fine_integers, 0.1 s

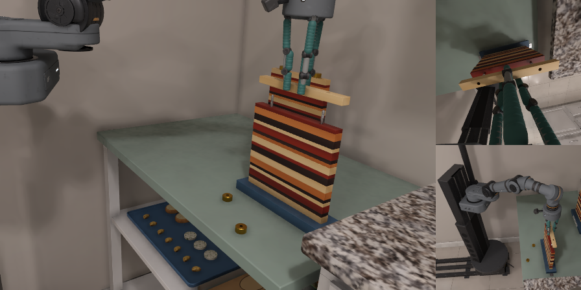R 675 -176 294, 0 0 -100, 78 -63 0, 32. Base. Camera 312 -924 442, 24 91 -34, 97 -23 5
67544,-17600,29398,-28298,-13568,-23,3228,0,0,0

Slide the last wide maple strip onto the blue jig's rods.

67069,-17756,27998,-28306,-13584,107,2264,-19,-8,1
